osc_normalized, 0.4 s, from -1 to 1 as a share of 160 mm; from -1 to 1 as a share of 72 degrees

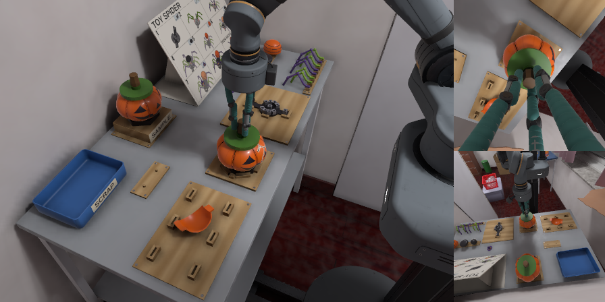R 504 -50 147, 0 0 -100, -29 -96 0, 24. Base. Camera 257 576 757, 29 -63 -72, -91 -42 0

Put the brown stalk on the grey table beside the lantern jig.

[-0.002, -0.001, 0.035, 0.002, -0.001, 0.033, 0.99, 0.000, 0.000, 0.000]
